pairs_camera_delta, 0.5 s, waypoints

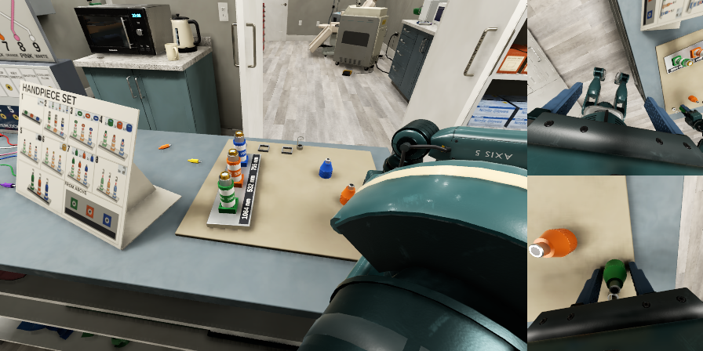R 272 99 565, 0 78 62, 99 8 -10, 48. L -241 -38 135, 0 79 62, 68 -45 58, 110. Base. Head -47 38. Camera 455, 0 -79 -62

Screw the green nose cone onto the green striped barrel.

R: position x=-2 y=-2 z=-2 rotation rx=+0.0 ry=-0.2 rz=-0.2 grip=-23 | base forward=+0 left=+0 turn_left=+0.0
